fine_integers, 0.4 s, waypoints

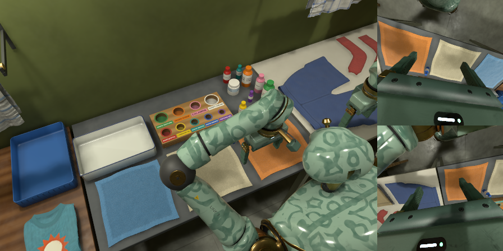R 349 -217 262, 0 0 -100, 0 100 0, 90. L 401 93 225, 0 0 -100, 0 100 0, 108. Base. Camera 79 464 967, 56 -24 -80, -44 -90 -4
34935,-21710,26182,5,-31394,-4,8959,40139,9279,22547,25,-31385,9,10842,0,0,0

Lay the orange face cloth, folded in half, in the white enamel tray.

34964,-21703,26181,-1551,-31345,-6,4959,40191,9280,22561,1588,-31408,127,5035,0,0,0
